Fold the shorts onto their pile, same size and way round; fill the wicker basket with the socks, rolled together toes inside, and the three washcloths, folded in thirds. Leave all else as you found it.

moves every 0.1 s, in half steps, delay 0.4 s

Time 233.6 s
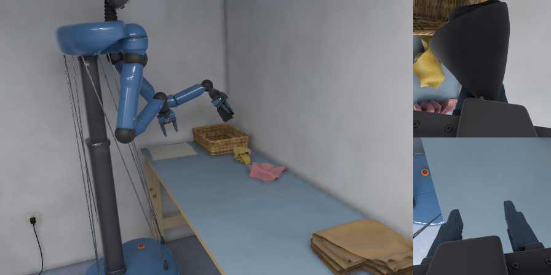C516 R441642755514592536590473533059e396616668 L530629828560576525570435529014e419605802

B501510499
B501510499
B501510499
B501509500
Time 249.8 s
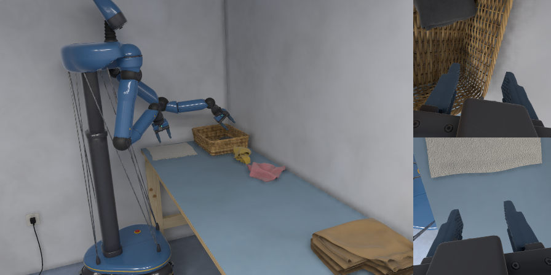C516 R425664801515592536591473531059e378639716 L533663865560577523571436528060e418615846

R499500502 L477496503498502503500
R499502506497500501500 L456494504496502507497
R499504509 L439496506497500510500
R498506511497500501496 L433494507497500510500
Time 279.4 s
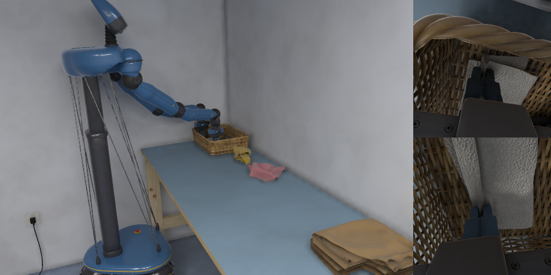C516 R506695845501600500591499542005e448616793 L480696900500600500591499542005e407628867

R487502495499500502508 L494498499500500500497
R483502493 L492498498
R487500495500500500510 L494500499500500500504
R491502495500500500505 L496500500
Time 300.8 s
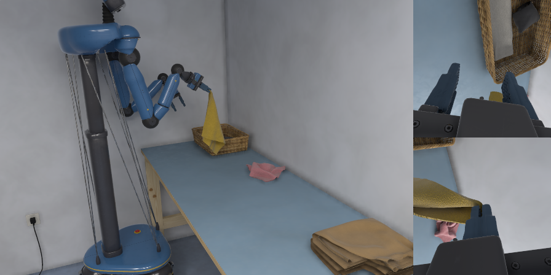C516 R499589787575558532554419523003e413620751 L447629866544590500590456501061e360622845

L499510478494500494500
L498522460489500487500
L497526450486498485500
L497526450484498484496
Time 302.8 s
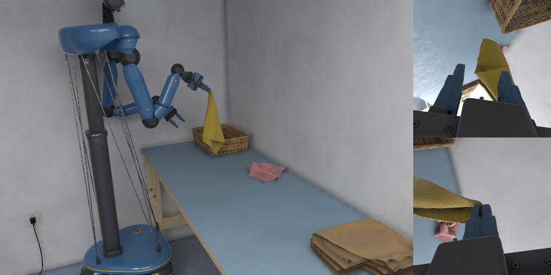C516 R499589787575558532554419523003e414620751 L450648828569560461572443540048e331620839

L515508467479496497496
L515508467477496496497
L513508466476498497500
L515506467478498498500
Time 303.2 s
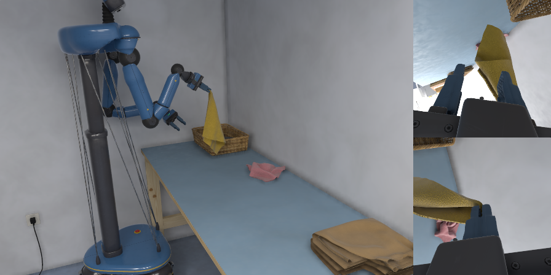C516 R499589787575558532554419523003e414620751 L452650820572551452570448550048e330620840

L517506468477496500500
L518506469477496500500
L517506471477496500500
L517506471478494501500
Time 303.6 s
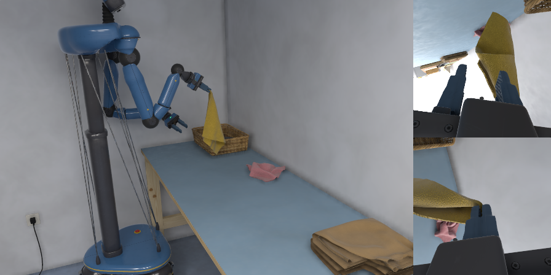C516 R499589787575558532554419523003e414620751 L456652812574541446567457560043e332621841

L519506472477494503500
L521506473477496503500
L521504476477496503500
L521502476479494504497
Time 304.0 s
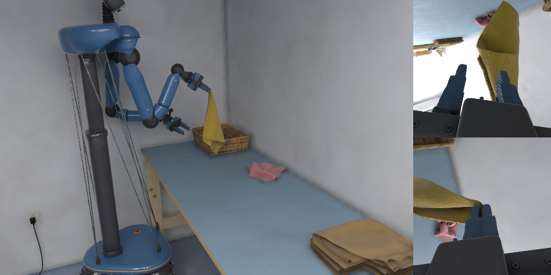C516 R499589787575558532554419523003e414620751 L460654806576531443565468569043e336622843

L522502474479494504500
L524502475479494504500
L525500478479494504500
L524500479481494505500
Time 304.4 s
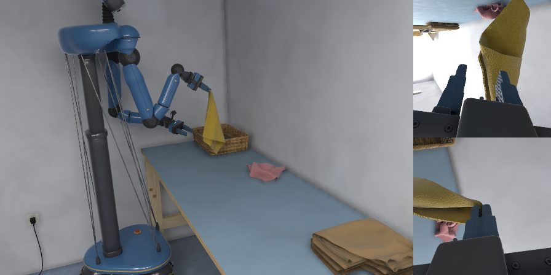C516 R499589787575558532554419523003e414620751 L464655800577523441563483576043e341622843

L514500488
L504500498497498501500
hold
hold
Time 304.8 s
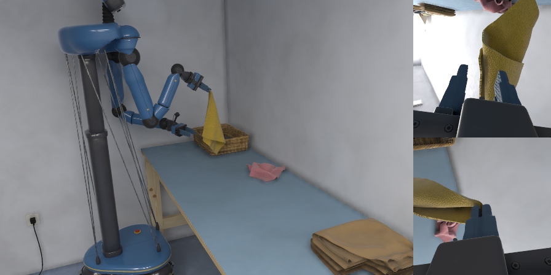C516 R499589787575558532554419523003e414620751 L470655794580516442560497580040e347623843

L500498500
hold
hold
hold
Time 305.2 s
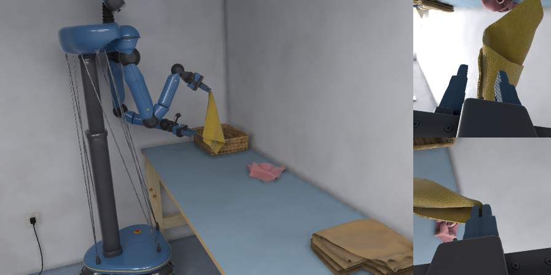C516 R499589787575558532554419523003e414620751 L471656794580515442558500581040e349623842

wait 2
L504498489500500500497
L510494478
L514494476
L513494478500500500494
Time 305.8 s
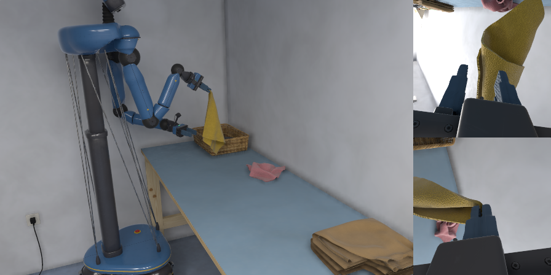C516 R499589787575558532554419523003e414620751 L471655793580515442558500581040e349623842

L513494478
L513494478
L513494475
L512494477500500500495
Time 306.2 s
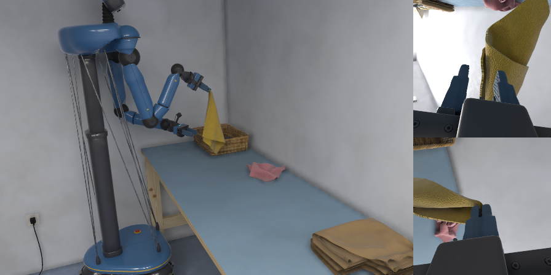C516 R499589787575558532554419523003e414620751 L473655790580515442558500581037e352623842

L513494478
L513494478
L508496486
hold
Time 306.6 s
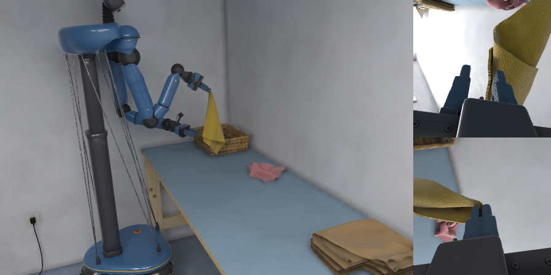C516 R499589787575558532554419523003e414620751 L476653785580515442558500581033e355623841

hold
hold
hold
L502500501495500504503
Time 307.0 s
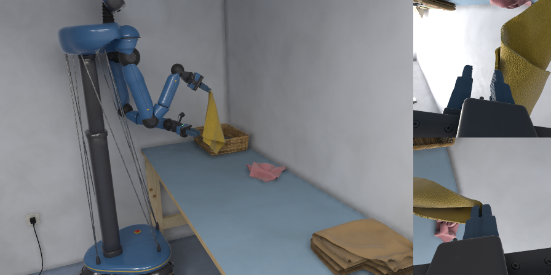C516 R499589787575558532554419523003e414620751 L479652780580515442558500581028e358622839

L506498501488498509505
L508498502485498510500
L508500502488498509506
L507500504488498509500
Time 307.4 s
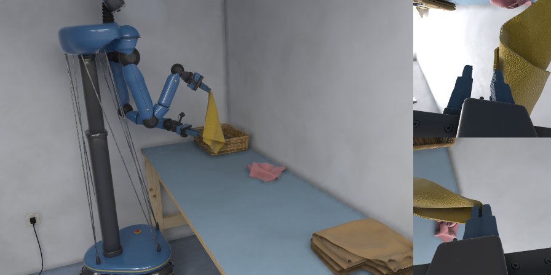C516 R499589787575558532554419523003e414620751 L479652781580515442558501581028e358622839

L507498504489498507500
L508500502491498507500
L509500501494498506500
L511500497
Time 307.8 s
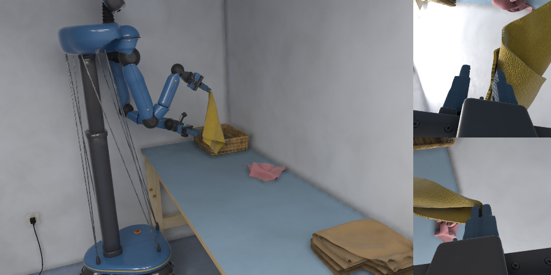C516 R499589787575558532554419523003e414620751 L480652781580515442557513581034e360622839

L512500495497500501500
L511502493
L511504493
L513502489503500499500
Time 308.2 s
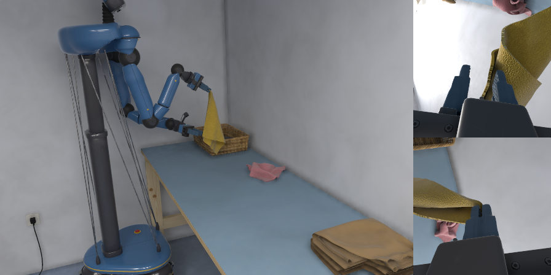C516 R499589787575558532554419523003e414620751 L482652781580515442555520581034e361622839

L514502488504500498500
L514502488504500498500
L515504486
L515504483
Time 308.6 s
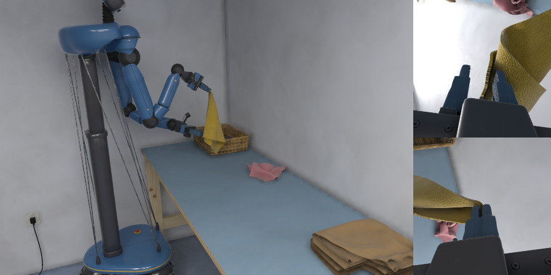C516 R499589787575558532554419523003e414620751 L485653780580515442555521581034e364622838

L514504485503500499500
L510502492
hold
hold
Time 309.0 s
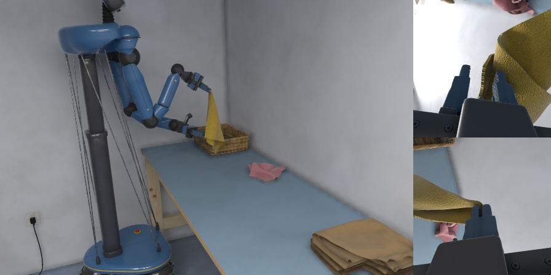C516 R499589787575558532554419523003e414620751 L488654777580515442555519581034e369621836

hold
hold
hold
hold
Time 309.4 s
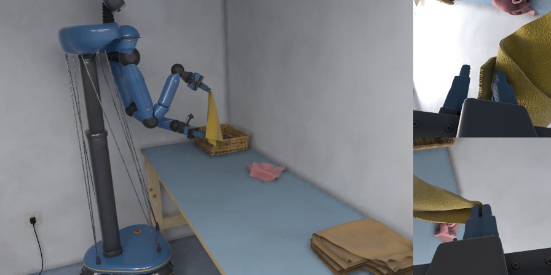C516 R499589787575558532554419523003e414620751 L490654775580515442555517582034e371620835

hold
hold
hold
hold
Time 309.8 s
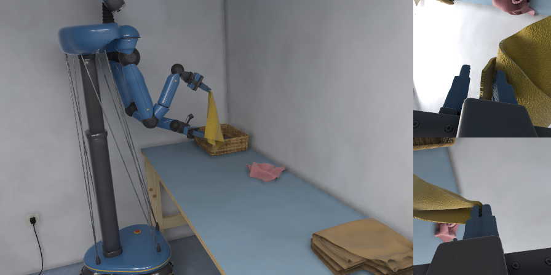C516 R499589787575558532554419523003e414620751 L490654775580515442555517582034e371620835

hold
hold
hold
hold
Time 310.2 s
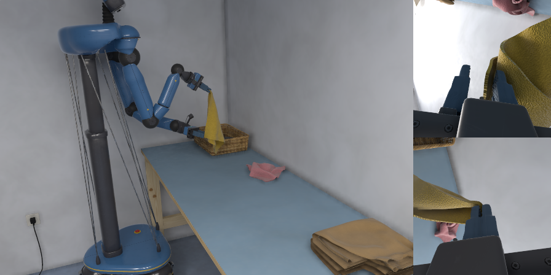C516 R499589787575558532554419523003e414620751 L490654775580515442555517582034e371620835

hold
hold
L506502494
L512504491
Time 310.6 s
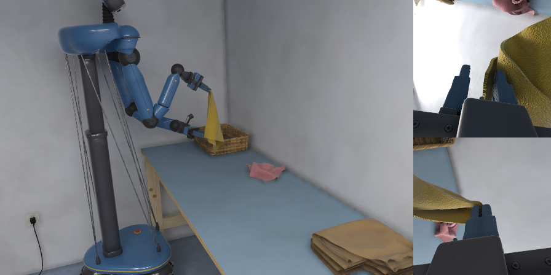C516 R499589787575558532554419523003e414620751 L490654775580515442555517582034e371620835

L514504492
L513504494500500500496
L511504493
L509502493500500500491
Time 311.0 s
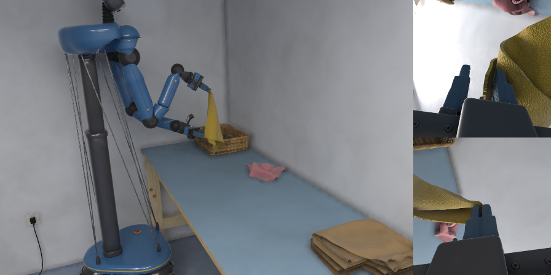C516 R499589787575558532554419523003e414620751 L491654774580515442555517582034e372620834

L505502496
L505502496500500500482
L505502496
hold
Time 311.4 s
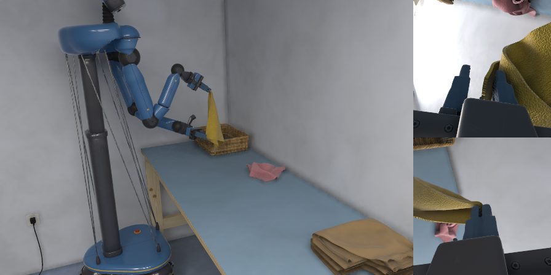C516 R499589787575558532554419523003e414620751 L494655773580515442555518582034e376619833

L501502498
L498502499500500500492
L498500499500502500492
L500500500500500500495
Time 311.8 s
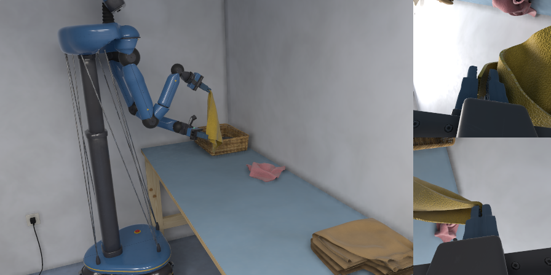C516 R499589787575558532554419523003e414620751 L495655772580515442555518582016e378618832

hold
L500498500500500500500
hold
hold
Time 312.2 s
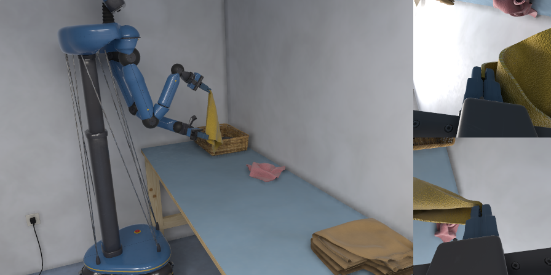C516 R499589787575558532554419523003e414620751 L495656772580515442556518581005e378618832

hold
hold
hold
hold
